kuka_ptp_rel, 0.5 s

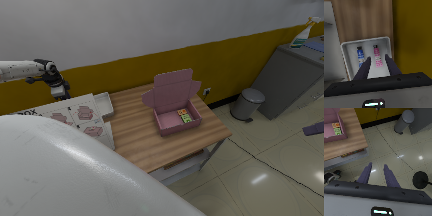R joints 103 55 -93 105 86 -81 25, 530 -248 1054, 34 6 -94, 44 -89 10, 44. L joints 68 89 -99 59 -85 57 -60, 284 772 828, 0 20 -98, 52 83 18, 53. Torso joints 396. Base. Head 32 49. Camera 137 41 1363, 56 35 -75, 52 -85 0

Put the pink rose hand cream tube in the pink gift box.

L: PTP_REL {A1 -4.09, A2 -5.20, A3 -1.94, A4 -8.45, A5 7.85, A6 -2.35, A7 -4.73}
L: GRIP(48.1)
